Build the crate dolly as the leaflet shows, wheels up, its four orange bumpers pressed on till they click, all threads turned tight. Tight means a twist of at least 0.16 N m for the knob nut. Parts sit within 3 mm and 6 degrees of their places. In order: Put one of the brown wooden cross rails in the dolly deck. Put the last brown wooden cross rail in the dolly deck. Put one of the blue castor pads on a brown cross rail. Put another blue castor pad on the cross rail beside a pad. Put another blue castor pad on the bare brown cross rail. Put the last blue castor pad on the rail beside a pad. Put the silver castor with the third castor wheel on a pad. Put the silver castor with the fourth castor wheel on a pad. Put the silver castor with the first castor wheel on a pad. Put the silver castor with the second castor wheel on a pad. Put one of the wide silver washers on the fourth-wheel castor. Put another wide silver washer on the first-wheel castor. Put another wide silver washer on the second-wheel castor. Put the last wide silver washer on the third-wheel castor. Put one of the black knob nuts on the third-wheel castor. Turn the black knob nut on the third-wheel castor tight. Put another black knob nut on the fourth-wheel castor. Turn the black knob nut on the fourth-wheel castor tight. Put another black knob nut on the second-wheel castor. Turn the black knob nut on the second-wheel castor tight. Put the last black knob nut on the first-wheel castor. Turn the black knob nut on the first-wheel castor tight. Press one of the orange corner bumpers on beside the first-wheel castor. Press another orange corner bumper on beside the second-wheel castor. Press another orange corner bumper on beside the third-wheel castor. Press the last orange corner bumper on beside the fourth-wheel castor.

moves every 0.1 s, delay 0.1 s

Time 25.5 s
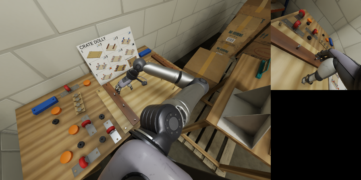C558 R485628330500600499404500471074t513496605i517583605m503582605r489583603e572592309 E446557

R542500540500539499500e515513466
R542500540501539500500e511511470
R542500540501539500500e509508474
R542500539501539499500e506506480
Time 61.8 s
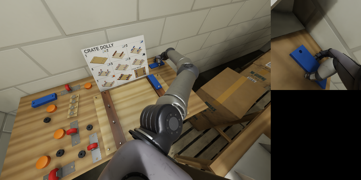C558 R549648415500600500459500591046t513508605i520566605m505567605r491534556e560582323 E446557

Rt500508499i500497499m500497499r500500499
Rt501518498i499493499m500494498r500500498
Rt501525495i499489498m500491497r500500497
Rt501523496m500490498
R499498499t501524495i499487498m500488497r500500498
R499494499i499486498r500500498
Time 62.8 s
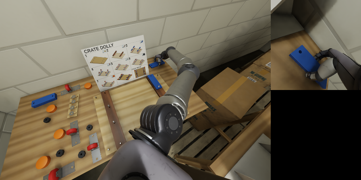C558 R549645415500600500459500591042t512510604i520565605m506566605r491534551e561582322 E446557

R500481499
Rt503524495r500501498
R499495499
hold
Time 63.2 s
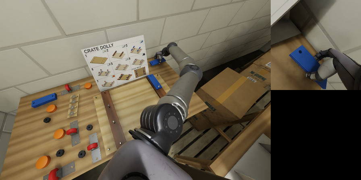C558 R549638415500600500459500591042t513510604i520565605m505565605r491534549e563582321 E446557

hold
Rr500501499
B499501499
B495507492
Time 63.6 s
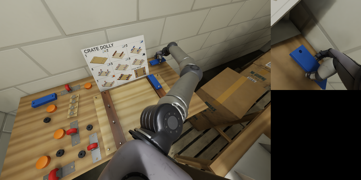C558 R549638415500600500459500591042t514510604i520565605m505565605r491535547e563582321 E446557

B487518478
B479531463
R501495494501500501500 B472542452
B468548445
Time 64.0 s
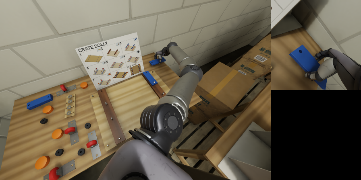C558 R549638414500600499459501591042t514510604i520565605m505565605r491536547e561582323 E446557

B468548444
B471544449
Rt501524495r500501500 B477536458
B484524471
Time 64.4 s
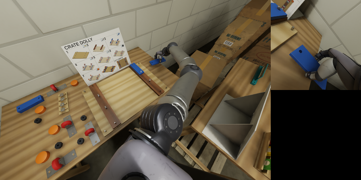C557 R549638415499600500459500591042t514510604i520565605m505565605r491536547e561582325 E446557

B493510486
hold
hold
hold
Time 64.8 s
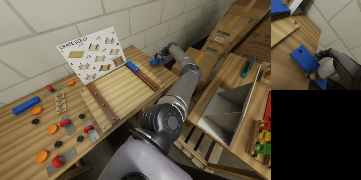C558 R549638415499600500459500591042t513510604i520565605m505565605r491536547e562582321 E446557

hold
hold
hold
hold
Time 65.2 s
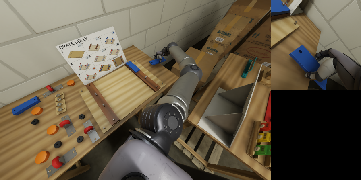C558 R549638415499600500459500591042t513510604i520565605m505565605r491536547e563582321 E446557

hold
R499498498
hold
hold
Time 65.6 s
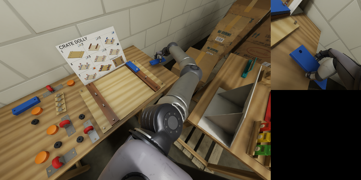C558 R549638415499600500459500591042t513510604i520565605m505565605r491536547e563582321 E446557

hold
R497494495500503500500
R495488489500506500500
R492478479500512500500
R490471469500518499500
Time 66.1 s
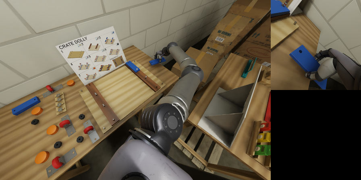C558 R548637413499600500462500592042t513510604i520565605m505565605r491536547e565582319 E446557

R486471458500526499500t500524496
R483477449500533499500
R480486443500537500500e522502468
R479493440500539500500e516504474
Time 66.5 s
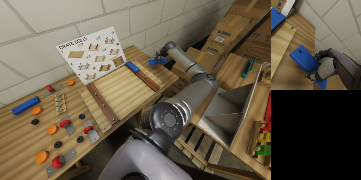C558 R544628401500600499488501599043t512510604i520565605m505565605r491536547e575583308 E446557

R478497440501539501500e509505483
R478500439500539500500
R478500440500539500500
R479501441499538500500t503525495i499488498
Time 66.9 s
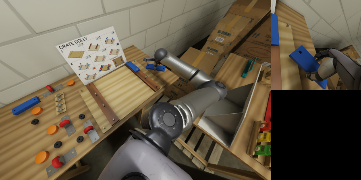C558 R537626380500600501534499594043t512510605i520564605m505565605r491536547e580584300 E446557

R482500448499533500500
R484501456499527500500
R488504469499520500500
R492508479498513500500
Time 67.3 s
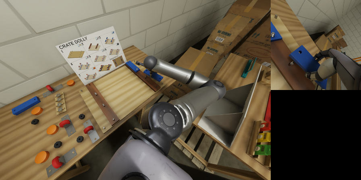C558 R531626362500600502568499573042t513510605i520565605m505565605r491536547e579584302 E446557

R495510489498507500500e496494507
R497510495e499492504
R498507498
hold
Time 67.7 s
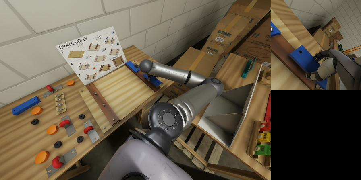C558 R529629357500600500577500564042t513510605i520565605m505565605r491536547e578582304 E446557

hold
R499500499
hold
hold
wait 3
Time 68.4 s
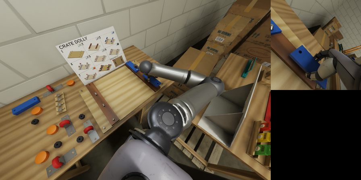C558 R529630357500600500577500564042t513510605i520565605m505565605r491536547e577582304 E446557

R499499501
hold
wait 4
R500500500501501499500
R500501500
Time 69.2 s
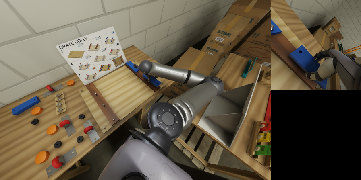C558 R529630357500600500577500564042t513510605i520565605m505565605r491536547e577582305 E446557

R500503500
R500504499
R500505499
R499505499
